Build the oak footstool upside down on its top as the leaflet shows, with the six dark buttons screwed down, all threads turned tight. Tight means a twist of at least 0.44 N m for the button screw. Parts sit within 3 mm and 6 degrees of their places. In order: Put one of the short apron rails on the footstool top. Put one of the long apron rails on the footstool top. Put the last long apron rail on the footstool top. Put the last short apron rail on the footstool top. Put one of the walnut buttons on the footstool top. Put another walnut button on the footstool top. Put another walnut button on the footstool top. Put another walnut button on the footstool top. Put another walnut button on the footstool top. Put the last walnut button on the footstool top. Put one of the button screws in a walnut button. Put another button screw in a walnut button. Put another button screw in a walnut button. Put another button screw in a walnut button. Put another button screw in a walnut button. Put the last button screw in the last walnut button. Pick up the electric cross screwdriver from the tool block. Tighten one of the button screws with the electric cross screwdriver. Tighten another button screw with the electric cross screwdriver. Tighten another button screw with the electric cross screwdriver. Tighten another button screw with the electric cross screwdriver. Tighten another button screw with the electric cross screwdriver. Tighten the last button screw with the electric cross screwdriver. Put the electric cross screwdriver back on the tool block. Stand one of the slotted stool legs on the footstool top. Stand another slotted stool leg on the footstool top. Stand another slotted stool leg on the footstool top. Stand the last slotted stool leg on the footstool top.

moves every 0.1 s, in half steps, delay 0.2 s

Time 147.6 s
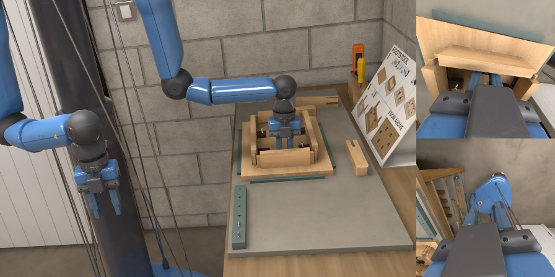C526 R419650468500600500400500490040e354604513 L538675555495600500400495508022e463605564

L500482500500500500503
L501460498
L499430494
L495404486
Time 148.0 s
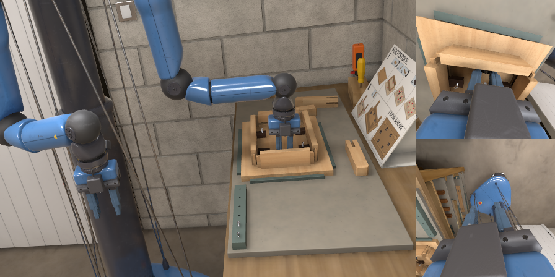C526 R419650468500600500400500490040e354604513 L539671555495600500400495508025e462605564

L484396465
L471404443500500500500
L456426422500500497500
L449450406
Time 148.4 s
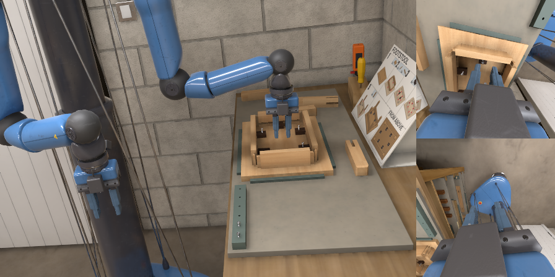C526 R419650468500600500400500490040e354604513 L535649548496600500400496508025e461606564

L443472396497502498500
L440486394
L438496393
L437500392500500503500
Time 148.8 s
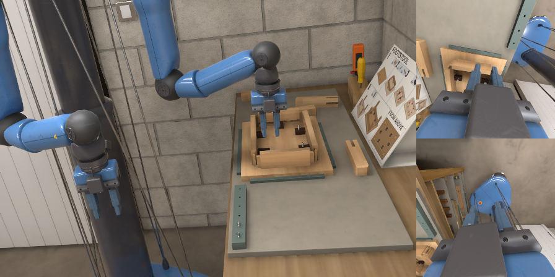C526 R419650468500600500400500490040e354604513 L523642526499600500400499509025e457606564

L437504392
L438508393
L440518394498500499500
L442534398
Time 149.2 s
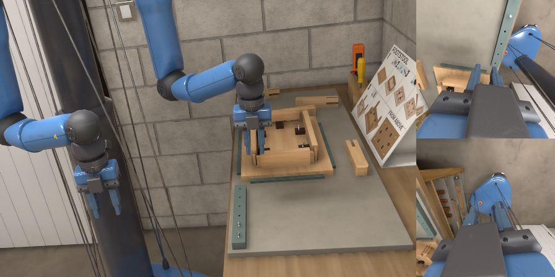C526 R419650468500600500400500490040e354604513 L510642503498600501400498508025e461605560

L448560410
L457582425497500500500
L470596450
L483600472
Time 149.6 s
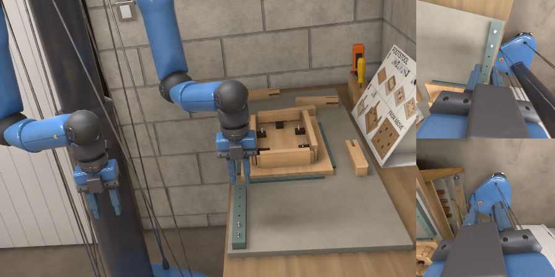C526 R419650468500600500400500490040e354604513 L499655483499600500400499508025e463605553

L491580488498500499500
L497552498
L500524500
L500506500
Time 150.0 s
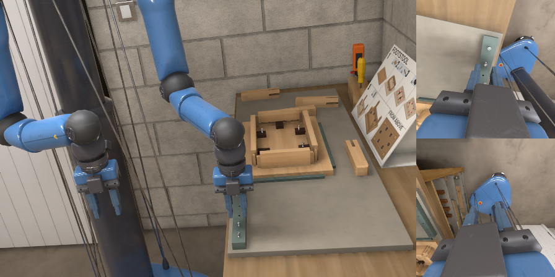C526 R419650468500600500400500490040e354604513 L496672479500600500400500509025e463604551

hold
hold
L500512500
L497524500
L497528500
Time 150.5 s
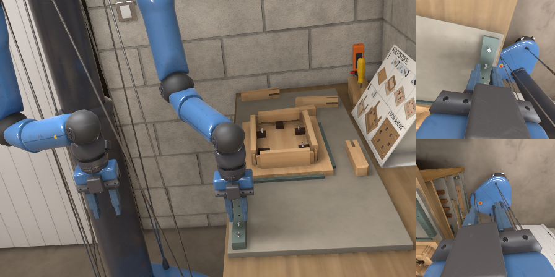C526 R419650468500600500400500490040e354604513 L496673479500600500400500509025e463604551

L500524500498502499500
L500514500
L499504502500500500500
hold
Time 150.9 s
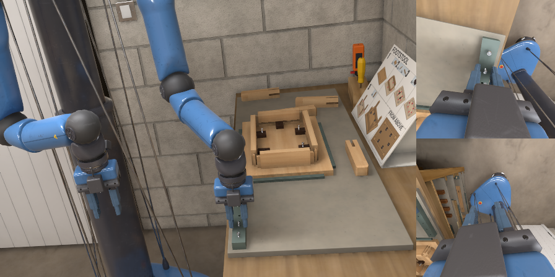C526 R419650468500600500400500490040e354604513 L496678479500600499400500509025e464604551

hold
L499502502500500500475
hold
hold
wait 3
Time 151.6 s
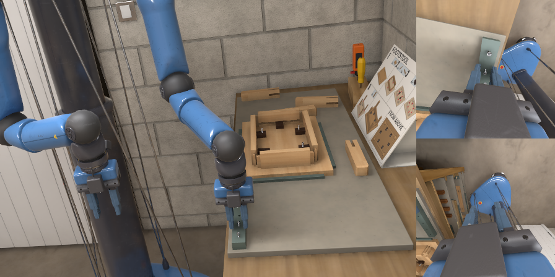C526 R419650468500600500400500490040e354604513 L496678479500600499400500509019e463604551

hold
hold
hold
hold
L503486500
